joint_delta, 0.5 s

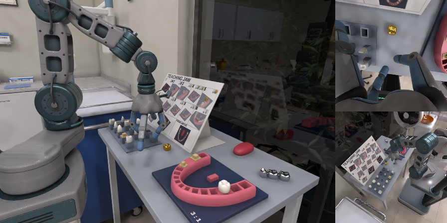R joints -59 76 -3 133 -4 50 112, 410 82 86, 3 4 -100, -58 -82 -5, 160, tips 0 -126 136, 22 0 158, 0 126 136, -22 0 158. Torso joints 590. Base. Camera 142 -542 383, 46 83 -30, 87 -49 0

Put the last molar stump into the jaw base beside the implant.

R397404482523493502437500t500500500i500500500m500500500r500500500 B500500500
